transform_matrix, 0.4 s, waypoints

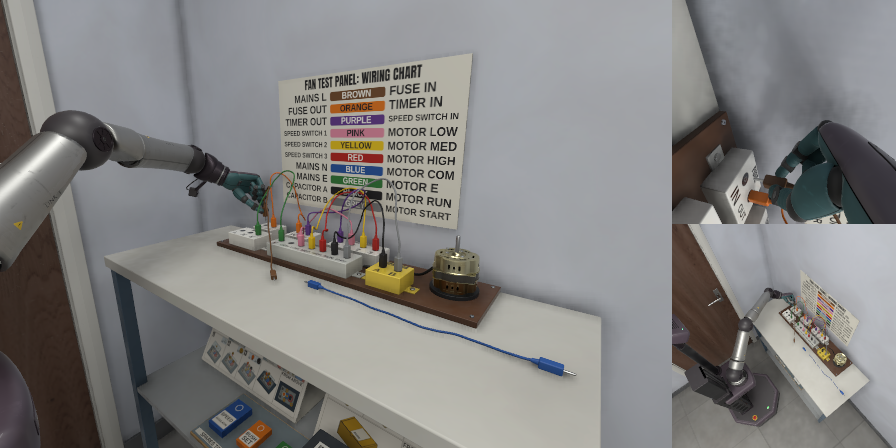R 753 221 95, 16 -71 -68, 98 18 4, 1, tips 15 35 125, 16 58 126, 7 45 62, -10 43 56, -22 42 51. Base. Camera 107 -543 302, 77 59 -25, 60 -80 0
matrix: -0.089 0.983 0.158 0.753 0.680 0.176 -0.712 0.221 -0.728 0.044 -0.684 0.095; gripper: 0.001; thumb: 0.015 0.035 0.125; index: 0.016 0.058 0.126; middle: 0.007 0.045 0.062; ring: -0.010 0.043 0.056; little: -0.022 0.042 0.051
base: 0.000 0.000 0.000

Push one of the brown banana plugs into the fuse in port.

matrix: -0.088 0.984 0.157 0.752 0.680 0.174 -0.713 0.221 -0.728 0.044 -0.684 0.091; gripper: 0.000; thumb: 0.016 0.048 0.120; index: 0.018 0.045 0.121; ring: -0.010 0.042 0.056
